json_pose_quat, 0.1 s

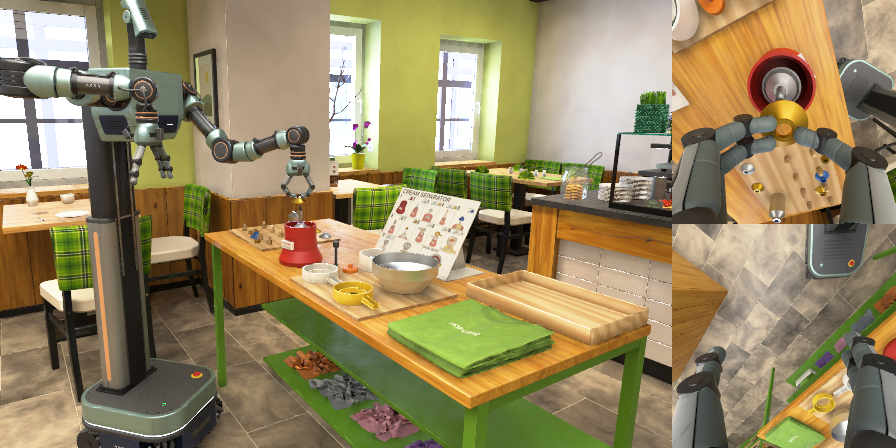R 393 -431 387, 0 0 -100, 0 100 0, 126, tips 0 -75 146, 12 74 147, -12 74 147. L 614 147 247, 0 0 -100, -92 -39 0, 16, tips 0 18 130, 12 -15 131, -12 -15 131. Base. Camera 1304 -1661 562, -28 94 -21, 96 29 0
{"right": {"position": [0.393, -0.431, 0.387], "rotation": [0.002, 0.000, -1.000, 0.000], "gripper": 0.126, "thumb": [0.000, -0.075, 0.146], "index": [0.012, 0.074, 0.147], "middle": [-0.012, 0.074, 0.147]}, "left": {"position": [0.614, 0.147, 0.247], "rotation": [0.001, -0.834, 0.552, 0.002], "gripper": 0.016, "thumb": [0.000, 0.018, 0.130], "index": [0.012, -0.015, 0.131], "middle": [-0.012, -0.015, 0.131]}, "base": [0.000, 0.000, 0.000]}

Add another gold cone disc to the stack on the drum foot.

{"right": {"rotation": [0.001, 0.000, -1.000, 0.000]}, "left": {"position": [0.627, 0.130, 0.248], "rotation": [0.000, -0.834, 0.552, 0.000], "gripper": 0.002, "thumb": [0.000, 0.003, 0.120], "index": [0.012, -0.003, 0.124], "middle": [-0.012, -0.003, 0.124]}}
